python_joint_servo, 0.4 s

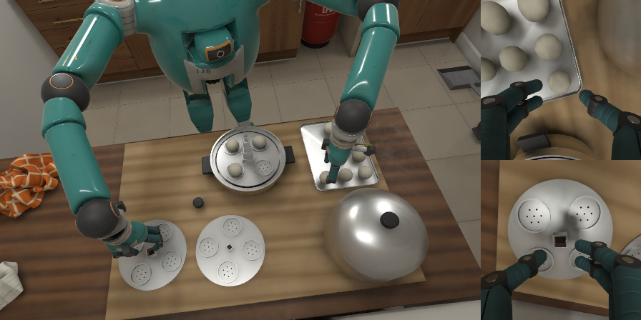R joints 100 50 -92 44 107 -80 -84, 643 -322 82, 0 0 -100, -13 99 0, 35, tips 0 -26 145, 12 26 147, -12 25 146. L joints 104 55 -93 75 -77 75 10, 581 216 84, 1 0 -100, 87 -50 1, 46, tips 0 32 145, 12 -31 147, -12 -31 147. Torso joints 455. Base. Camera 887 -83 805, -50 8 -86, 27 96 -7
right.servo_j([1.747, 0.867, -1.614, 0.763, 1.872, -1.396, -1.472])
right.gripper.move(0.035)
right.move_thumb(0.000, -0.026, 0.145)
right.move_index(0.012, 0.026, 0.147)
right.move_middle(-0.012, 0.025, 0.146)
left.servo_j([1.814, 0.953, -1.630, 1.314, -1.348, 1.310, 0.182])
left.gripper.move(0.046)
left.move_thumb(0.000, 0.032, 0.145)
left.move_index(0.012, -0.031, 0.147)
left.move_middle(-0.012, -0.031, 0.147)
torso.move(0.455)
base.move(0.000, 0.000, 0.000)

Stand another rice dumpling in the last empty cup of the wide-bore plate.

right.servo_j([1.747, 0.866, -1.614, 0.762, 1.872, -1.396, -1.472])
right.move_index(0.012, 0.025, 0.147)
right.move_middle(-0.012, 0.026, 0.146)
left.servo_j([1.800, 0.944, -1.634, 1.311, -1.356, 1.294, 0.186])
